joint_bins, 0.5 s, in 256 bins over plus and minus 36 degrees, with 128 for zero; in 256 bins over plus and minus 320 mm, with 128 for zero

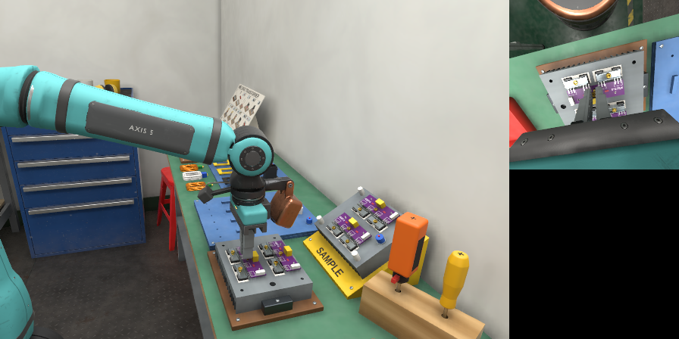R joints 51 -10 116 0 74 -8, 365 -372 69, 0 0 -100, 68 74 0, 8. Base. Camera -185 -689 497, 82 45 -36, 49 -87 3

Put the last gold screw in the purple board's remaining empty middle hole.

130 123 135 132 113 125 0 128 128 128
